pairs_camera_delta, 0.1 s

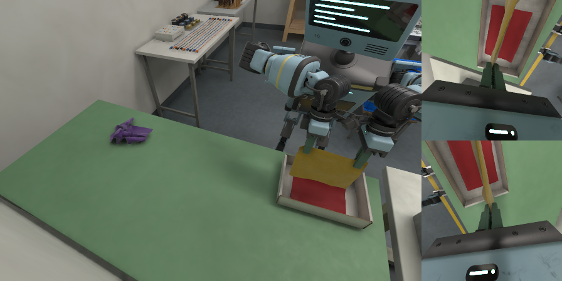R 321 28 661, -3 80 59, -40 54 -75, 3. L 455 70 613, -3 80 60, 39 -54 75, 4. Base. Camera 751, -5 -68 -73

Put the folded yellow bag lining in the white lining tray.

R: position x=-1 y=-1 z=+0 grip=-3 | L: position x=+0 y=-1 z=+0 rotation rx=+0.0 ry=+0.1 rz=-0.1 grip=-4 | base forward=+3 left=+18 turn_left=+0.0
